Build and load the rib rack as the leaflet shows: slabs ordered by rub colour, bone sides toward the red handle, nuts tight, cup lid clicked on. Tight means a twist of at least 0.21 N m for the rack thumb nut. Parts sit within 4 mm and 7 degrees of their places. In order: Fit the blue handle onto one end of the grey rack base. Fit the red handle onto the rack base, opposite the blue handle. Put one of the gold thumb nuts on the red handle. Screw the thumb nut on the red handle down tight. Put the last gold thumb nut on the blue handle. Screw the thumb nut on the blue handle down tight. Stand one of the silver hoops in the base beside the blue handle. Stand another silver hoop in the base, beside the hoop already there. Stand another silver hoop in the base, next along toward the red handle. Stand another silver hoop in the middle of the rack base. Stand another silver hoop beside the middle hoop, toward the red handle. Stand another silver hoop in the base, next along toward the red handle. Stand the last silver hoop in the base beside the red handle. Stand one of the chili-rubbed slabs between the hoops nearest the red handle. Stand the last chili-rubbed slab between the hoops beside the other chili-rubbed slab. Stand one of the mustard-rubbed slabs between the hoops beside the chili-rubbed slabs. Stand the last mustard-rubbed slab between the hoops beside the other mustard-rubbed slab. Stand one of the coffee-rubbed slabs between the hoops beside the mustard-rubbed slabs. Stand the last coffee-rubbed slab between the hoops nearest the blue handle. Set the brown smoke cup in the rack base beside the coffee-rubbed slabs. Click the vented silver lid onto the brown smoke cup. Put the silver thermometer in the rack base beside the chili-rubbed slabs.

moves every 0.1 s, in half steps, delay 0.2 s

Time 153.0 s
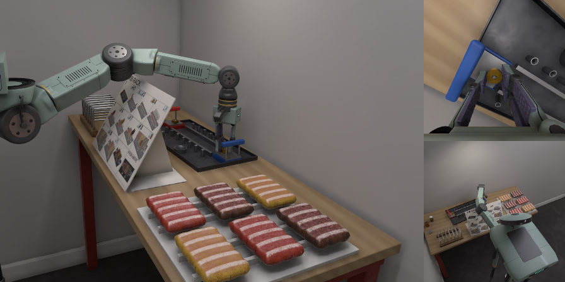C519 R517614565500600500411500545028e427544562

hold
hold
R500470502e497500503
R499440504500498500500e494504507
R497416505500488500500e495500503
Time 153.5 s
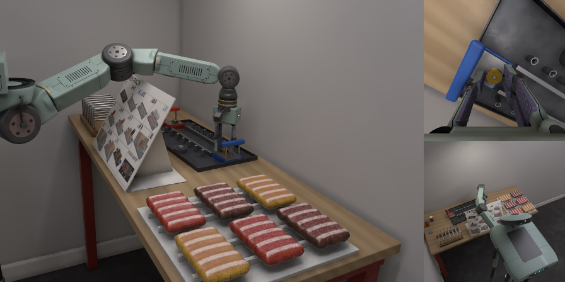C519 R517613565500600500411500545035e427544562

R494410507500474500497e498486493
R484408523500458500500e491478496
R469408542500444500500e483476504
R453428565500436502500
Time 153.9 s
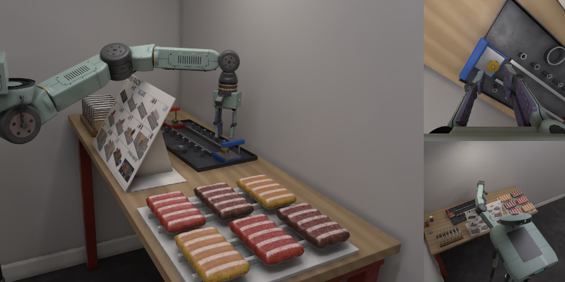C519 R516593568501600500404501529032e426542562

R444450579500432502500
R437474588500434500500e450486535
R434488591500438500497e449500541
R432500592500444500500
